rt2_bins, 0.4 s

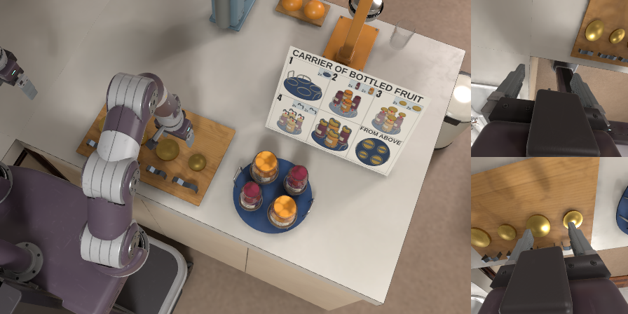R 441 -118 1013, 6 -1 -100, -1 -100 1, 72. L 333 305 1183, 0 0 -100, 0 -100 0, 94. Base. Camera -11 -515 2330, 33 15 -93, 41 -91 0

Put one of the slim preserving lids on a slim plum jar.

0 118 200 108 126 131 128 60 128 128 128 128 128 128 0 128 128 128
